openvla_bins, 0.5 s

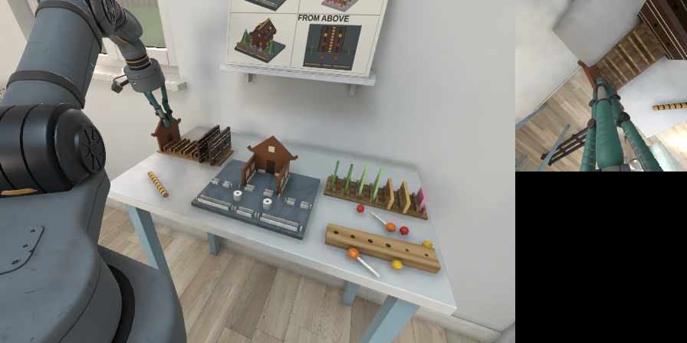R -323 -183 829, 9 64 77, 93 21 -28, 15. Base. Camera 1248, 1 -83 -56

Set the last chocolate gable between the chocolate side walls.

128 121 123 128 128 128 19 128 128 128
